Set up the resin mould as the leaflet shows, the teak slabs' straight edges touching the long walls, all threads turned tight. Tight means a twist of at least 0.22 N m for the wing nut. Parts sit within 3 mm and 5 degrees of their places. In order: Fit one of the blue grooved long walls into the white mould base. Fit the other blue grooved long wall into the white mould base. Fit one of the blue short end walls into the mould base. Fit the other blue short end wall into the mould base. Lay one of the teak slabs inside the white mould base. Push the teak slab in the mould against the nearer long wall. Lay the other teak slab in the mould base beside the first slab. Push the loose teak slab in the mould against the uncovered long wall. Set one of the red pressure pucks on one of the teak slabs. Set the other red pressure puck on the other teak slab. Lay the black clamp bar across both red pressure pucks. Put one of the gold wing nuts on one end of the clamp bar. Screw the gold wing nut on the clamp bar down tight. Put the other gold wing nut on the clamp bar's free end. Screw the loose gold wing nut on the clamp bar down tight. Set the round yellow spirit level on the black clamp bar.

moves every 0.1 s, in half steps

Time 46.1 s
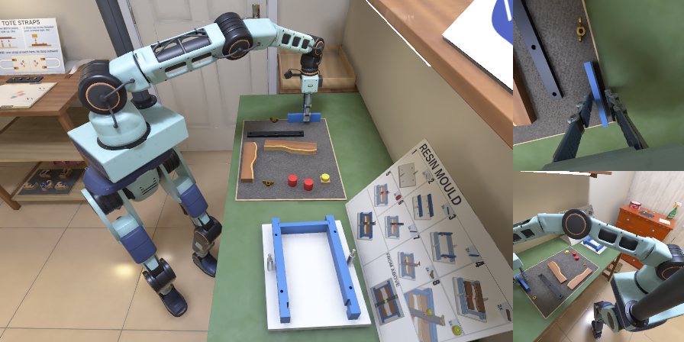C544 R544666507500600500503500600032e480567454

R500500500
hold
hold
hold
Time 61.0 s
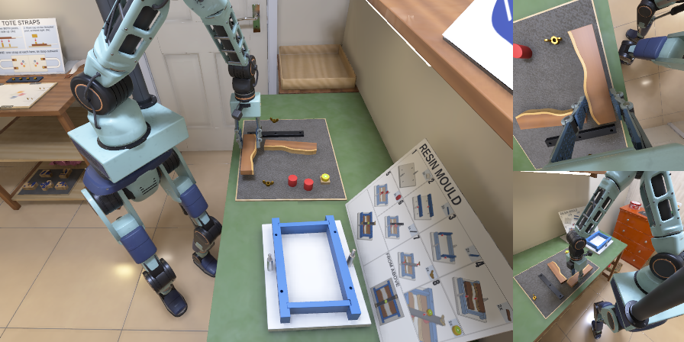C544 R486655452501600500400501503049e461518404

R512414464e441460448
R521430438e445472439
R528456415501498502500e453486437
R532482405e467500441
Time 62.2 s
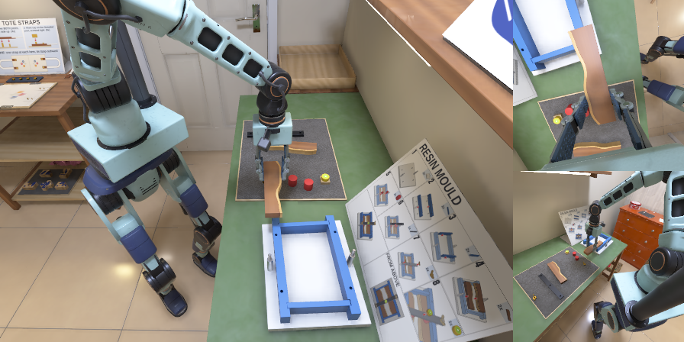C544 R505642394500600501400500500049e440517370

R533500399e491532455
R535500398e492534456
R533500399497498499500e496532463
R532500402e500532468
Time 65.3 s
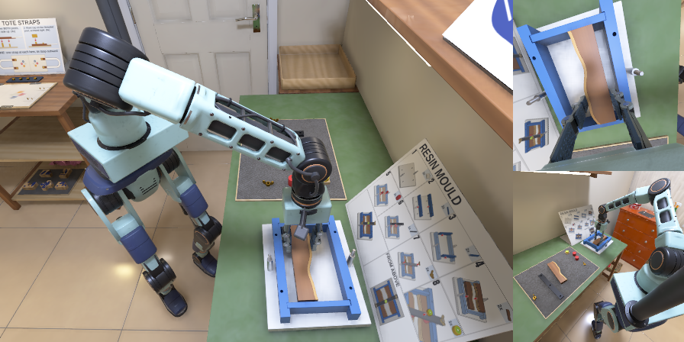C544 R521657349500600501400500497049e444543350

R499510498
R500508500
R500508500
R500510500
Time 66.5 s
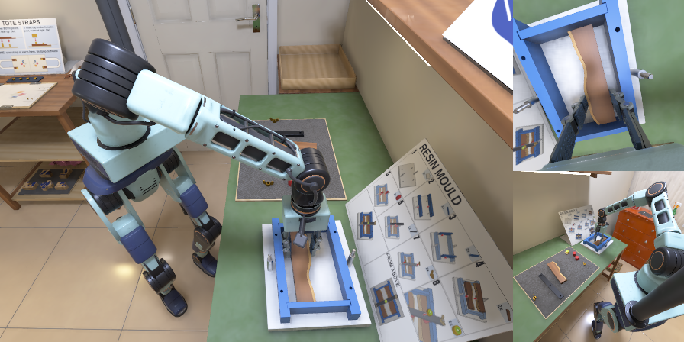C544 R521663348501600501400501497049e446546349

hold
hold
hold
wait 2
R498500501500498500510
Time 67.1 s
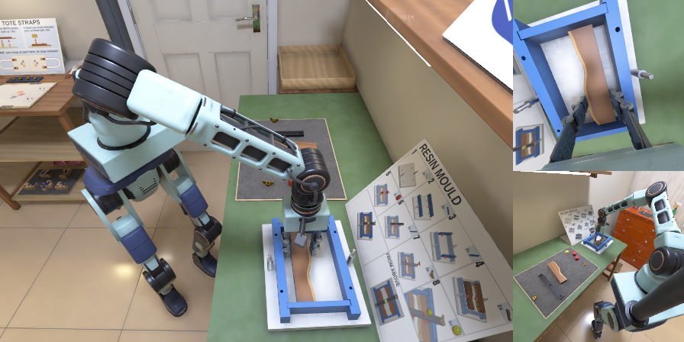C544 R521663348501600501400501497049e446546349

R498500501500498500506
R500500500
hold
R500498500
R500488500
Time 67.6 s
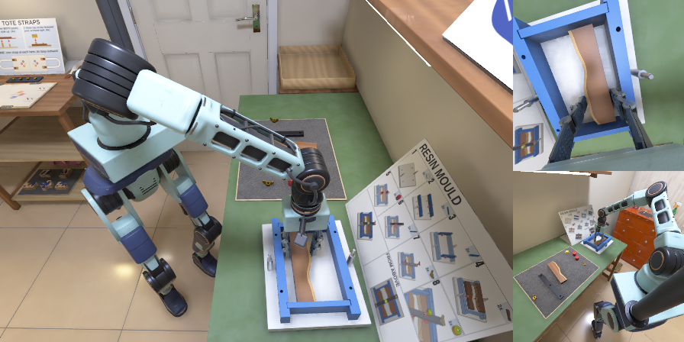C544 R521663348501600501400501496055e446546349

R500474500
R500464500
R498462501
R493470499
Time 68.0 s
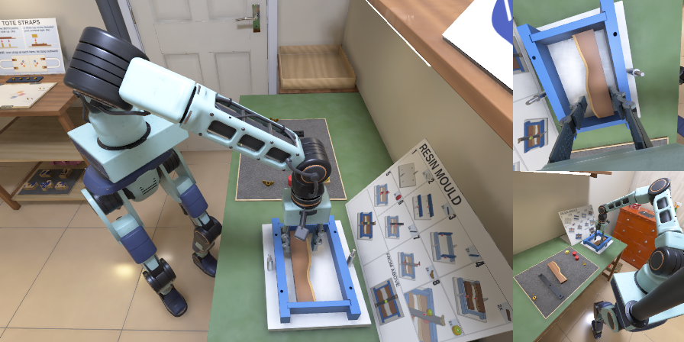C544 R521656349501600501400501496055e444542350

R484482500501500502540
R477492499501500502540
R474498498500500500540
R481500499500500500537
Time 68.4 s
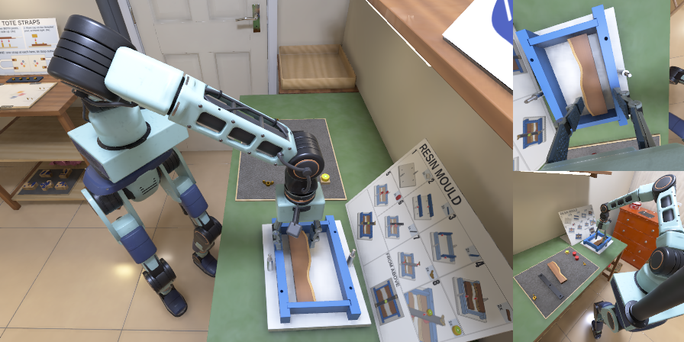C544 R516654348500600501400500496076e440538350

hold
hold
R502504499
R500522500
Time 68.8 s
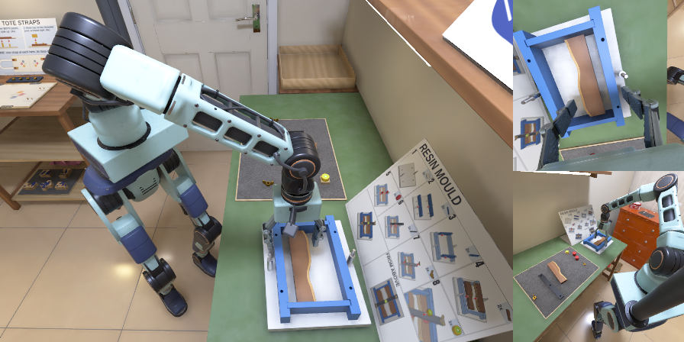C544 R515654348500600501400500496100e440538350

R500540500
R500550500
R497546499
R490530499
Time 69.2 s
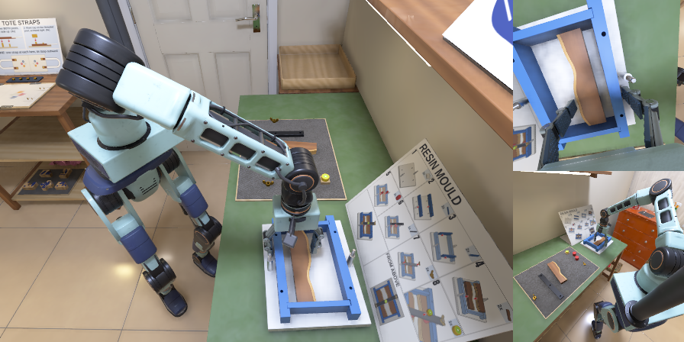C544 R515664348500600501400500496100e443543349

R482510501
R478500498
R478500498
hold
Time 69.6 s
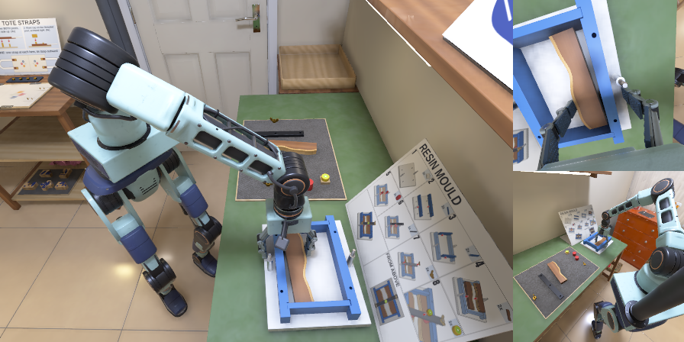C544 R511665348500600501400500496100e441542348

hold
hold
R497500499
R493500499
R488500500
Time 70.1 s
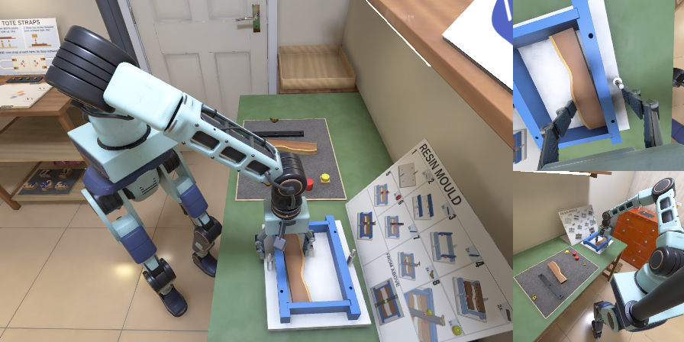C544 R510665348500600501400500496100e440541348

R488500500
R490500499
R500500500500500500500
hold
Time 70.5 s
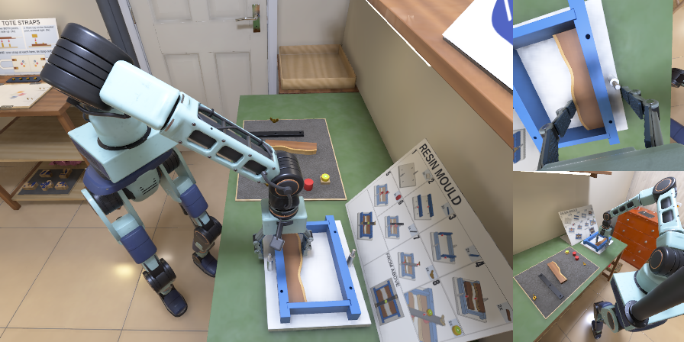C544 R509665348501600501400501496100e439541348

hold
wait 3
R504496500
R509488500
R507470501
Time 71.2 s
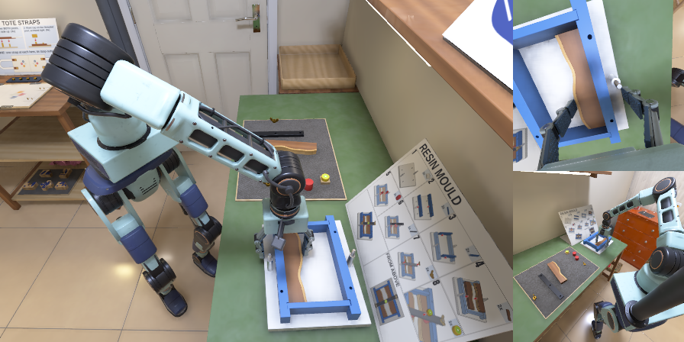C544 R510664348501600501400501497100e439541348

R502450503500502500470
R504428519500508500500
R509418536499516503500
R515434565501528502500
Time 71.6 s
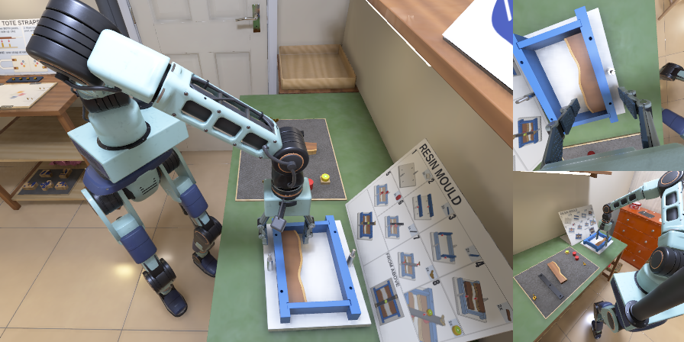C544 R511650352500600500400500503082e437532353

R518462591500540500500
R521486600500546500500
R522496605500548500500
R521500603502546499500e539486549
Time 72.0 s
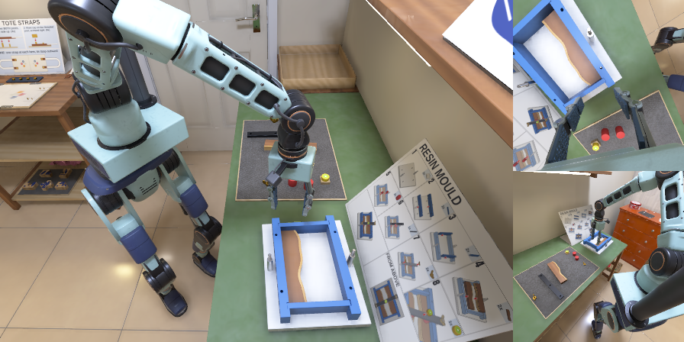C544 R515645373500600500406500535070e444524365

R521500603502546499500e538490548
R522500605502548499500
R522500605500548500500
R523500606501548502500
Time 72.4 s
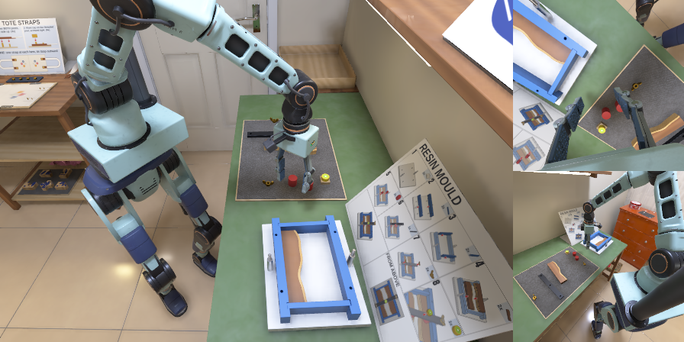C544 R519645395500600499425501566070e452521377

R523498606502548499500
R521498603502546499500
R521498607502546499500
R522500605502548499500
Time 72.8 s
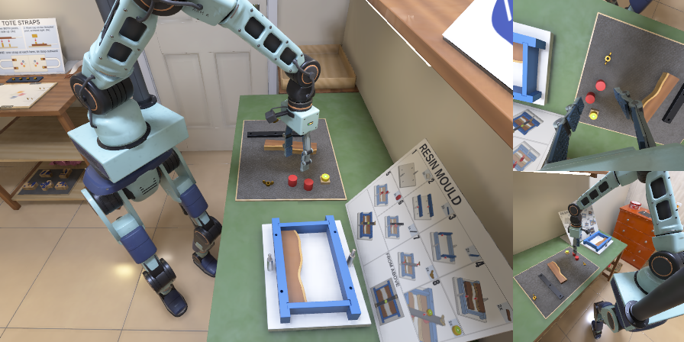C544 R524645418500600500452500588070e460521392

R522500605502548499500
R522500605502548499500
R522500605500548500500
R521502603500546500500
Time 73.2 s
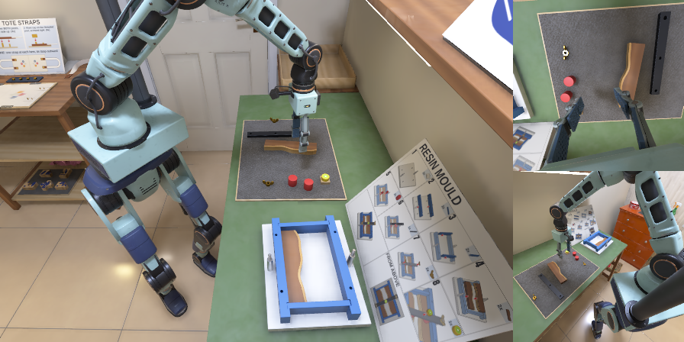C544 R529645441500600500487500599070e466523407

R521510603502544499500e526524563
R516532583502538499500e529534552
R512556559502528499500e530540545
R508558535501516497500e524536528
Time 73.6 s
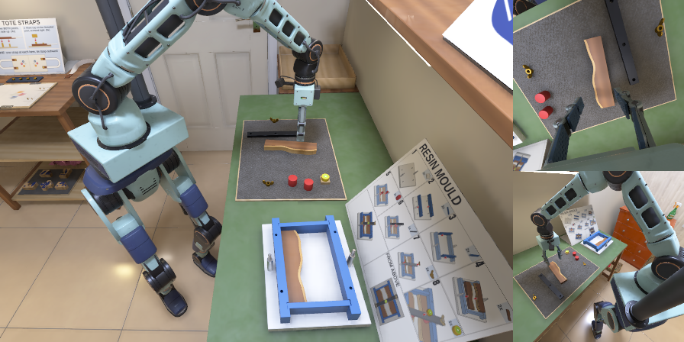C544 R532652459499600500515500599070e473530420

R502544512e516524512
R500522500
R500508500
R500502500
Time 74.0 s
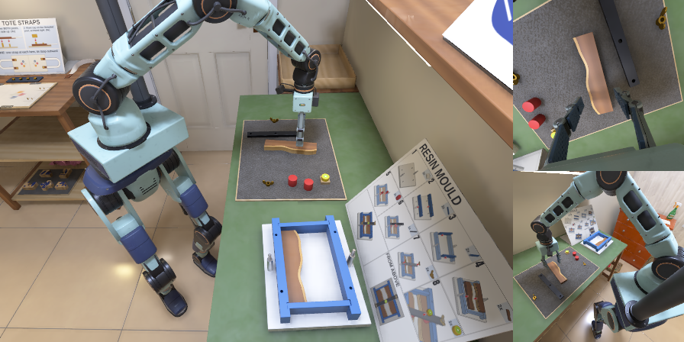C544 R533658461500600500518500598070e475534421

hold
hold
hold
hold
R499516498
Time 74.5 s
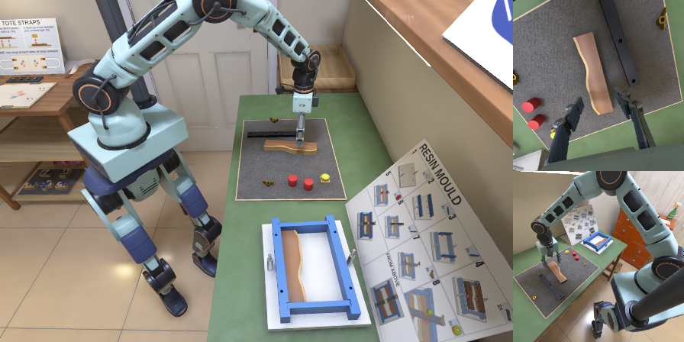C544 R532658461500600500518500598070e475533421

R499530498
R499540498
R502538499500498500500
R500528500
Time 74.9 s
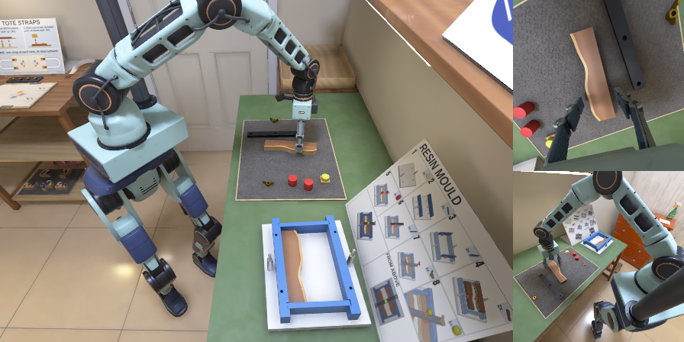C544 R532665460500600500517500599070e477538422

R500518500
R500508500
hold
hold
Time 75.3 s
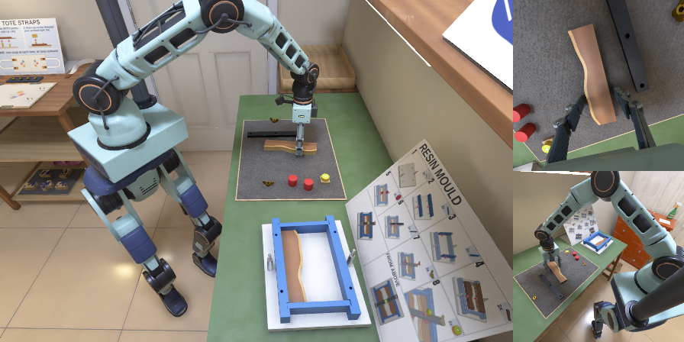C544 R532668460500600500517500599070e478539423

R500500500500500500469
hold
hold
hold
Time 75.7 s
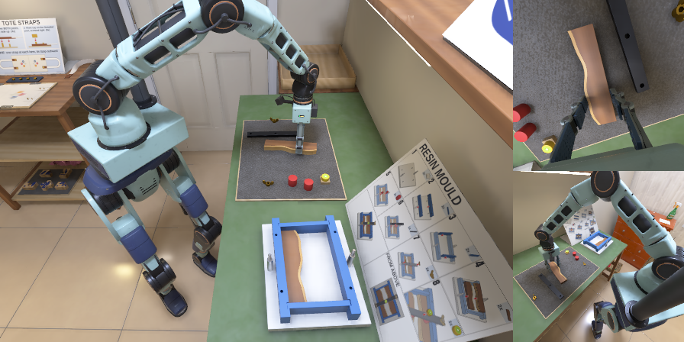C544 R532668460500600500517500599050e478539423

hold
hold
hold
hold
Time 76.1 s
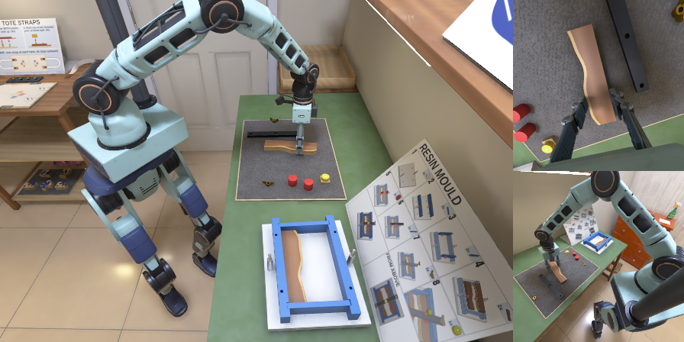C544 R532668460500600500517500599049e478539423

R500474500
R499444498
R499416494500502500500
R500404484501506502500
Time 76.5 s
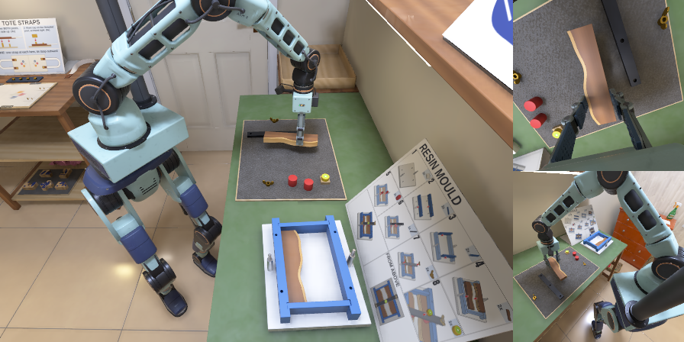C544 R532655459501600500518500598049e474532421

R499412457501514502500
R500432427500522500500
R498460402500528500500
R499484391499532503500
